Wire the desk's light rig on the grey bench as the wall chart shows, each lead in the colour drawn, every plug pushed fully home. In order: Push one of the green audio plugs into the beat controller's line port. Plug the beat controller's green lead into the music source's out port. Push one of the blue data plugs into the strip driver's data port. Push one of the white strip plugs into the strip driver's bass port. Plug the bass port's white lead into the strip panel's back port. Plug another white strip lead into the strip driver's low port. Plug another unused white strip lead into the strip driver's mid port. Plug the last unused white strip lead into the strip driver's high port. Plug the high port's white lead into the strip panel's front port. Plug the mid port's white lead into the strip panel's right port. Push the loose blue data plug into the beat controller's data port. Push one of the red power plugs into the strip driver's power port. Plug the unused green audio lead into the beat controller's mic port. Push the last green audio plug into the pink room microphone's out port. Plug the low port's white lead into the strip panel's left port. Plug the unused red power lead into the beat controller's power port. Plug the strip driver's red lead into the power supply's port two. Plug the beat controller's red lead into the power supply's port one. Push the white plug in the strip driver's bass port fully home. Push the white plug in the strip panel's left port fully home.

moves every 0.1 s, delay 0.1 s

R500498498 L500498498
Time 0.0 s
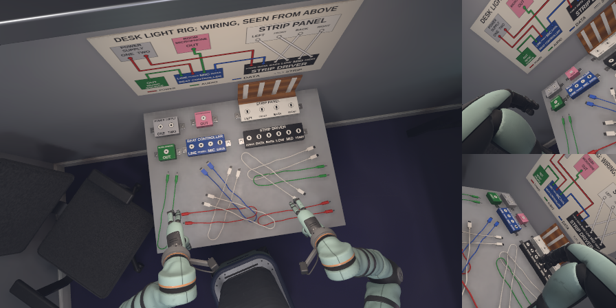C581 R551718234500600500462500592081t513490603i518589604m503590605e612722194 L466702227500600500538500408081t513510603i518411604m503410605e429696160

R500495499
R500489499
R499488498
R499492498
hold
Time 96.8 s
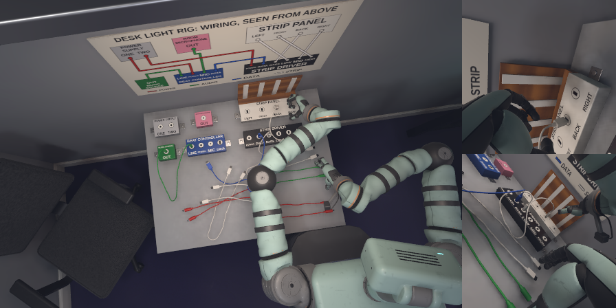C581 R583764271500600500468500595081t513490603i518589604m503590605e658721280 L553759331445584495511501401018t514482591i515439592m505464561e523721262

L504467457500499491500t500498500
R500498499 L502471454500499491500
L500474452500499490500
L499477451499499489500t500499500i500501500
L498482449499499489500
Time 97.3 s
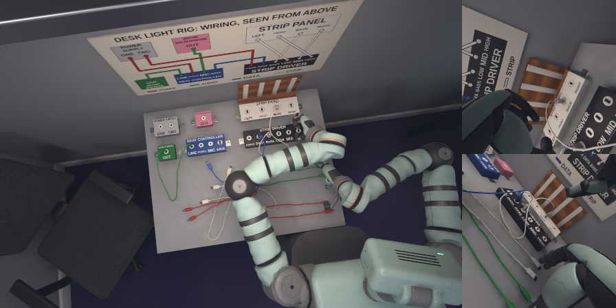C581 R583764271500600500468500595081t513490603i518589604m503590605e658721280 L554743307461592497511502401016t514480591i514441592m505464562e507710257

L496490448500499488500
L496499451500499487500t500499500i500501500
L497509465499499491500
L498514482498500495500
L500510493
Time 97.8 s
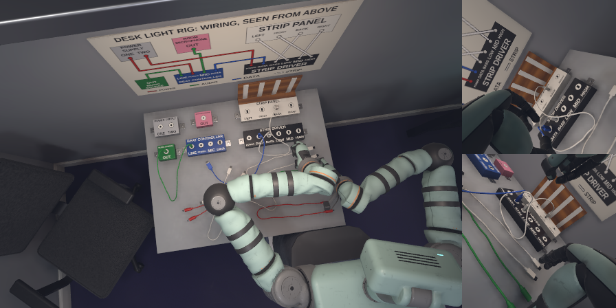C581 R583764271500600500468500595081t513490603i518589604m503590605e658721280 L553743284480598499511501401014t514479591i514442592m505464562e492703247

hold
hold
hold
hold
hold
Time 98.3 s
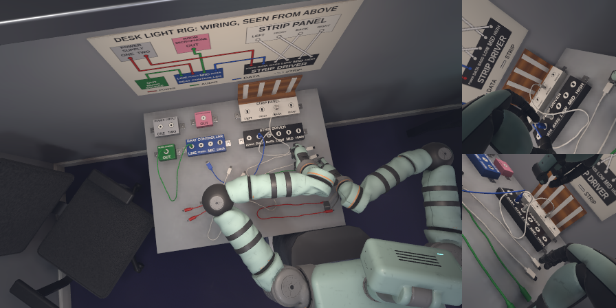C581 R583764271500600500468500595081t513490603i518589604m503590605e658721280 L553745283481598497512500401014t514479591i514442592m505464562e491705246

L501499500
L501499501
L501499500
L501499499
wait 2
R506493503501497500500 L501498508500499504500
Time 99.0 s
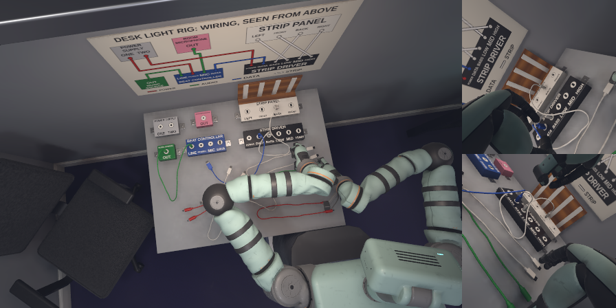C581 R583764271500600500468500595081t513490603i518589604m503590605e658721280 L553745284481598497512500401014t514479591i514442592m505464562e491705247

R513487509501493500500 L502498519500499507500e516505512
R521481516500491500500 L504498533500500510500e521510516
R527477521500491500500 L503499544499500511500e526513518
R530474523500491500500 L503500548499499511500
R530474524500492500500 L502502548500499510500
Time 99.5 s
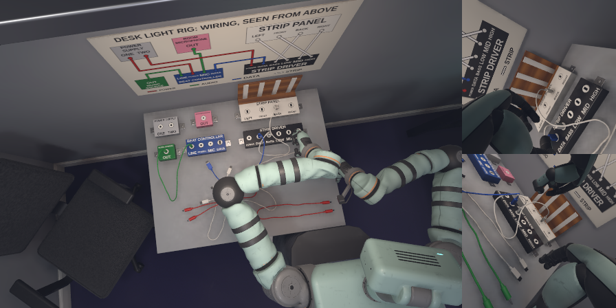C581 R591757278500600500457500590081t513490603i518589604m503590605e673722278 L553745298468594495513500401014t514479591i514442592m505464562e500707253

R530475524500492500500 L501503547500500509500
R530476524500492500500 L501505547500500509500
R531477525500492500500e530502483 L501507547501500510500
R531479525500491500500e525504484 L501510547501500510500
R532484526501490500500 L501517545500500510500
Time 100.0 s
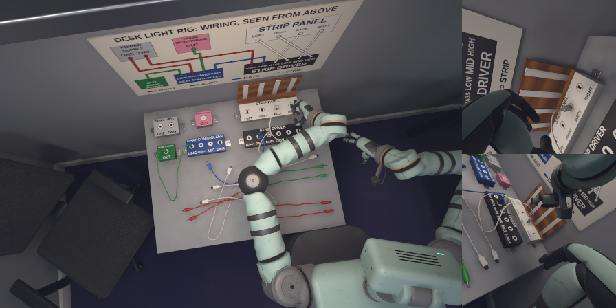C581 R608744292500600500443500582081t513490603i518589604m503590605e693720269 L554748325451587492515499401014t514479591i514442592m505464562e518714261

R532491526501490500500 L501522539500501509500
R523502518500493499500 L501522525501501507500
R511510508500496499500 L500518511502501504500
R502507502 L498510503
R499501500501500500500
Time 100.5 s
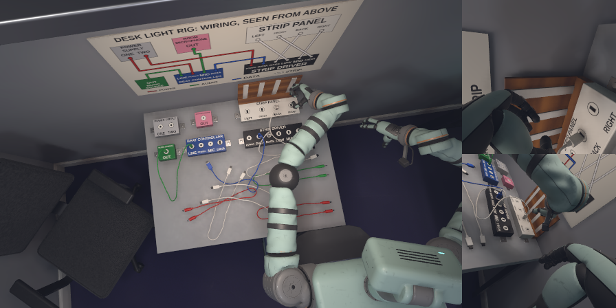C581 R622742304500600499431500573081t513490603i518589604m503590605e703723262 L555759343439579490516499401014t514479591i514442592m505464562e540720263

hold
hold
hold
hold
L498499497
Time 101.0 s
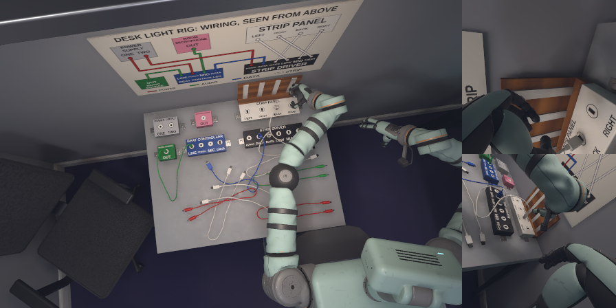C581 R622743304499600500431500573081t513490603i518589604m503590605e703724261 L554760343439579491515500401014t514479591i514442592m505464562e540720263

hold
L498498497
R499498498
hold
hold
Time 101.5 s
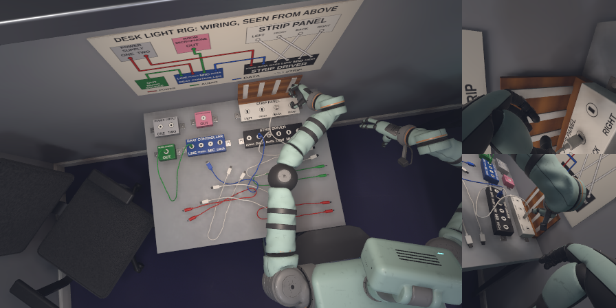C581 R622743304500600500431500573081t513490603i518589604m503590605e703724261 L554760343439579491515500401014t514479591i514442592m505464562e539720263

L495506497
L491514497
L490516497
L490516496
L489515496
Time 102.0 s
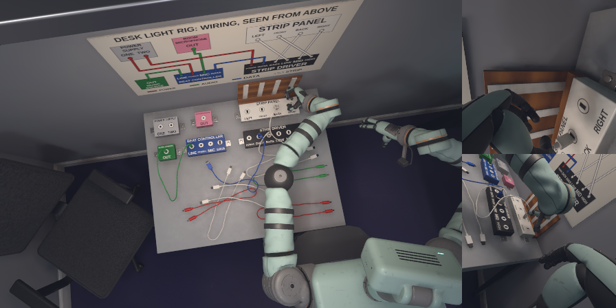C581 R622743304500600500431500573081t513490603i518589604m503590605e703724261 L551766342439579491515500401014t514479591i514442592m505464562e537723263

L489515496
L490511497
L489508497
L489506496
L489505496
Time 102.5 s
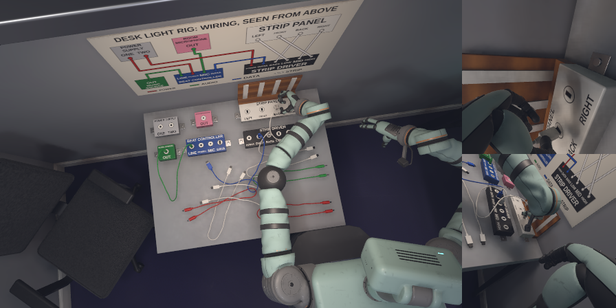C581 R622743304499600500431500573081t513490603i518589604m503590605e703724261 L545773342439579491515500401014t514479591i514442592m505464562e532727262

L493503497
hold
L499498498
hold
Lt500498500i500503500
Lt500496500i500506500
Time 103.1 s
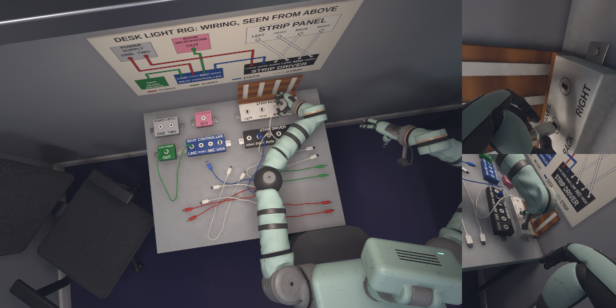C581 R622743304500600500431500573081t513490603i518589604m503590605e703724261 L543775341439579491515500401014t514479591i514442592m505464562e529729262

Li501506500
Lt500497500i501506500
Lt500502500i501506500
Li501506500
Li501506499
